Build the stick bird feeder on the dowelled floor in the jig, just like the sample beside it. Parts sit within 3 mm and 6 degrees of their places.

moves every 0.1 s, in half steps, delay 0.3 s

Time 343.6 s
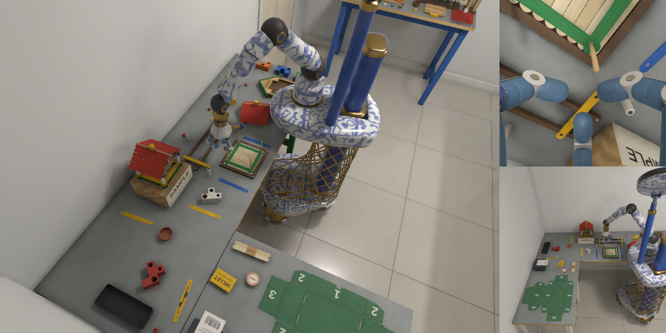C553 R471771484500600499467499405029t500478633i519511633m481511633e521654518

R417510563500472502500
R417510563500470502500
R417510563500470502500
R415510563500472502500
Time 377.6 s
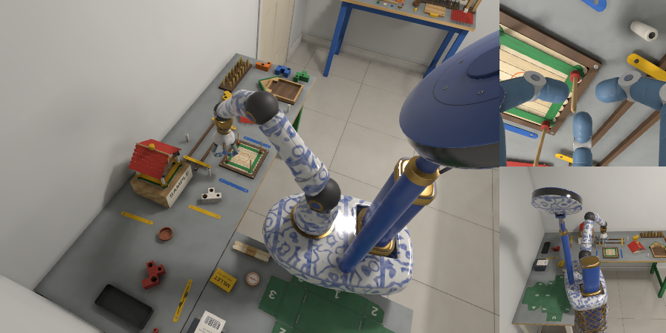C553 R477771470499600500409499541027t500478632i519510633m481511632e510654418

R470510390500464500500
R468510392500464500500
R468510392498464500500
R470510392498464500500
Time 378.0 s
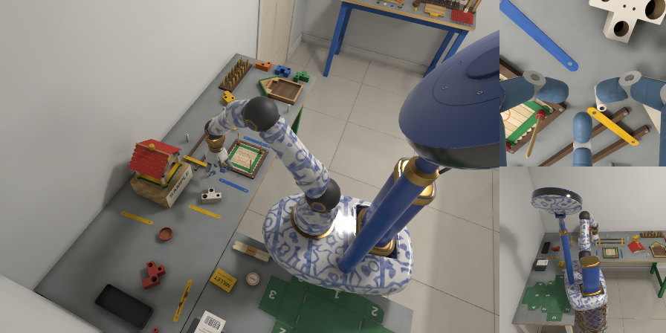C553 R469773444500600500401500512028t500478632i519511633m481511632e508650405

R470510390500464500500
R470510390500464500500
R470510390500464500500
R470510392498464500500
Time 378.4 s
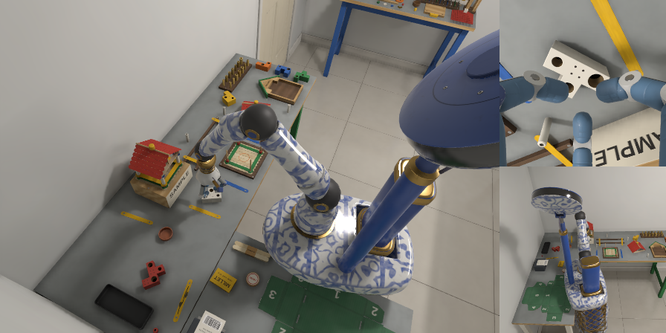C553 R463775424500600500401500488028t500478632i519511633m481511632e507649398

R470510392498464500500
R470510392500464500500
R468510390500464500500
R470508390498464500500
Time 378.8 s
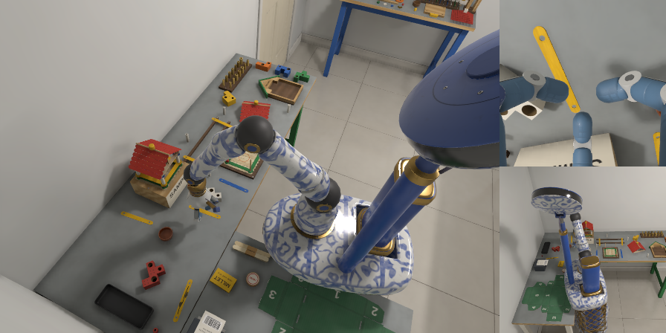C553 R456778398500600500409500459028t500478632i519511633m481511632e503651385

R470508392498464500500e487522448
R470510392500464502500
R470512392500464502500
R470510392498464500500
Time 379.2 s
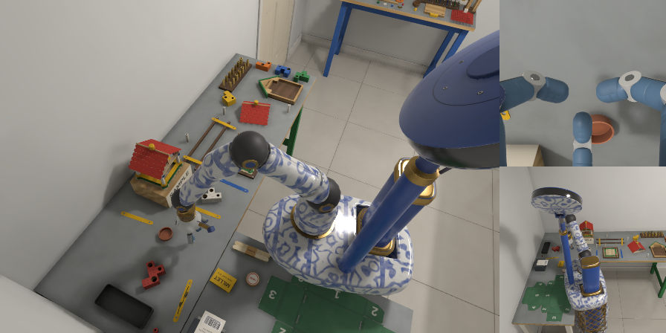C553 R449780375501600500423500436028t500478632i519511633m481511632e500655374

R470508392498464500500
R470510392498464502500
R470510390500464502500
R470510392500464502500
